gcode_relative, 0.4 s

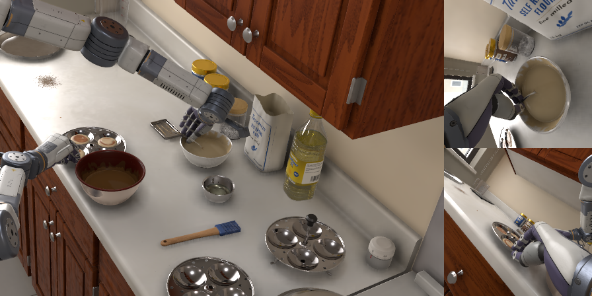R 283 306 28, 37 52 -77, 44 62 64, 0, tips 15 38 125, 20 51 126, 4 51 124, -13 49 122, -28 49 109. L 625 364 69, -45 15 -88, -35 -94 1, 4, tips 15 -37 124, 21 -57 125, 5 -56 125, -12 -51 122, -28 -53 110. Base. Camera 393 -1184 1073, 17 82 -55, 98 -12 12

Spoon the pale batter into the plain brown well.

T1 G91 G1 X0.0 Y0.0 Z0.0 A0.0 B0.0 C0.0 S0.3
T2 G91 G1 X1.4 Y-0.1 Z0.1 A0.6 B-0.3 C-1.0 S0.0
